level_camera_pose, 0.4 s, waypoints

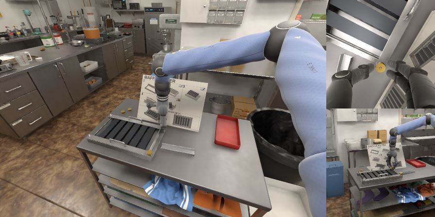R -4 571 630, 0 100 -1, -6 1 100, 32, tips 0 -28 176, 15 26 178, -15 26 178. Head -9 35. Camera 634, 0 58 81, 100 0 0
R499643408500600499494501600032t500500500i500500500m500500500 E500500

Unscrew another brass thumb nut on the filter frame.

R499643407500600500493500600022t500505500i500496500m500495500
